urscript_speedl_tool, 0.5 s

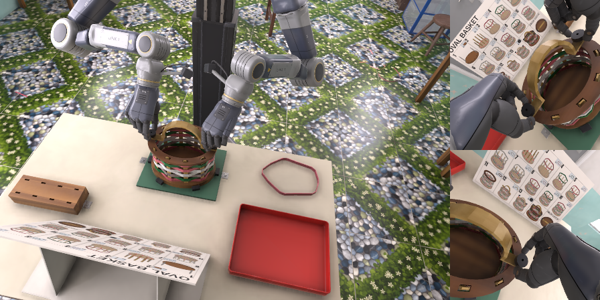R -166 660 594, 1 100 0, -26 0 -97, 14, tips 16 26 124, 16 66 125, 7 43 66, -10 40 59, -22 41 53. L 15 660 564, 0 100 0, 58 0 81, 14, tips 14 -26 124, 15 -67 125, 6 -43 66, -10 -40 60, -21 -40 54. Base. Camera 813, 6 77 63, 100 -7 0

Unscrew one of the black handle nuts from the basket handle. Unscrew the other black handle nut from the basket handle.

speedl(in_tool([0.002, -0.001, 0.000, 0.00, 0.01, 0.61]), a=5) # right
rq_move(255) # right
set_thumb([-0.001, 0.027, -0.007]) # right
set_index([0.001, -0.025, -0.007]) # right
set_middle([-0.001, -0.001, 0.003]) # right
set_ring([0.000, 0.001, 0.005]) # right
set_little([0.000, -0.001, 0.005]) # right
speedl(in_tool([-0.002, 0.001, -0.001, 0.01, 0.00, 0.60]), a=5) # left
rq_move(255) # left
set_thumb([0.005, -0.030, -0.008]) # left
set_index([0.004, 0.024, -0.007]) # left
set_middle([0.000, 0.001, 0.003]) # left
set_ring([0.000, 0.000, 0.004]) # left
set_little([0.000, 0.001, 0.004]) # left
set_base([0.000, 0.000, 0.000])
